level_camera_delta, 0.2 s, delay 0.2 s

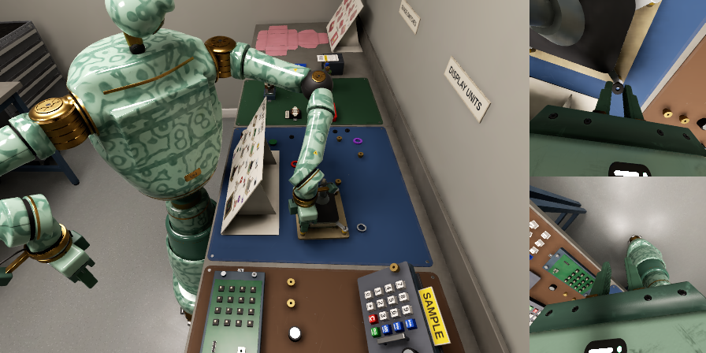R -416 596 300, 0 100 0, -87 0 50, 25. L 78 783 553, 0 100 0, 14 0 -99, 20. Base. Camera 848, -4 71 70, 100 5 0

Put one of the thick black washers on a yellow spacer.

R500500500500500500500 L501509500500500500495 B500500500
